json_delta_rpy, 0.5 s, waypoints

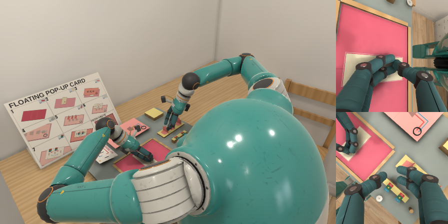R 398 -131 945, 29 27 -92, 71 -70 2, 18, tips 0 -18 145, 12 17 146, -12 17 146. L 366 20 873, -37 -50 -78, -90 1 43, 0, tips 0 8 145, 12 -2 146, -12 2 143. Base. Camera -160 411 1528, 60 -58 -55, -71 -70 -3

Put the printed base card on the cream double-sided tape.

{"right": {"position": {"x": -3.4, "y": 0.1, "z": 1.5}, "rotation": {"roll": 0.0, "pitch": -0.2, "yaw": 0.0}, "thumb": {"thumb_x": 0.0, "thumb_y": -0.6, "thumb_z": 0.0}, "index": {"index_x": 0.0, "index_y": -0.4, "index_z": 0.0}, "middle": {"middle_x": 0.0, "middle_y": -0.6, "middle_z": 0.4}}, "left": {"position": {"x": -2.4, "y": 0.7, "z": -1.8}, "rotation": {"roll": 0.1, "pitch": -0.3, "yaw": 0.0}, "thumb": {"thumb_x": 0.0, "thumb_y": -2.6, "thumb_z": -0.9}, "index": {"index_x": 0.0, "index_y": 1.0, "index_z": 0.1}, "middle": {"middle_x": 0.0, "middle_y": -6.5, "middle_z": 3.0}}, "base": {"forward": -1.7, "left": 0.0, "turn_left": 0.0}}
